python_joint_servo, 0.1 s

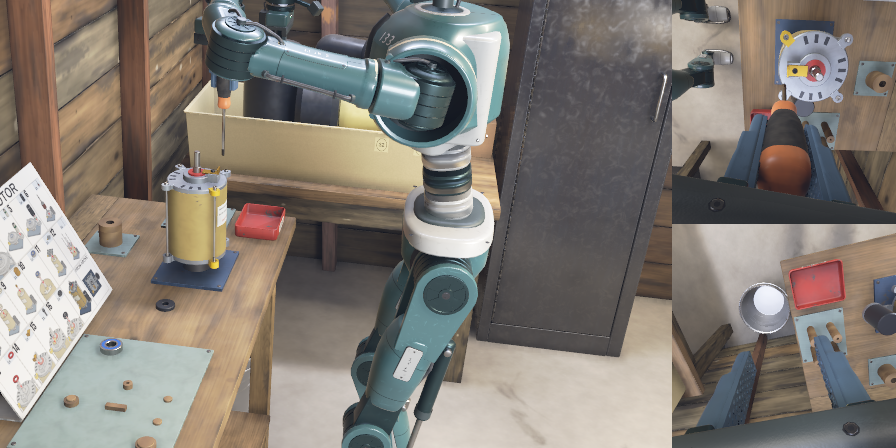R joints 119 69 -105 118 104 -97 48, 375 -305 384, -1 -1 -100, -1 100 -1, 50. L joints 100 11 -81 88 100 -101 -23, 432 -12 415, 0 0 -100, 98 -19 0, 29. Torso joints 486. Base. Camera 67 1611 921, 7 -90 -43, -99 -11 7
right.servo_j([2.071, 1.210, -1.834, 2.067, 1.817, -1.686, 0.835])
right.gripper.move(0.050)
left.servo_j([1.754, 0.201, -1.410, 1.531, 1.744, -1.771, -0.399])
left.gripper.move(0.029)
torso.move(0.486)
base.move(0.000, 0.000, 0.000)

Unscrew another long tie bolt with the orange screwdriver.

left.servo_j([1.729, 0.140, -1.377, 1.489, 1.704, -1.793, -0.907])
left.gripper.move(0.001)
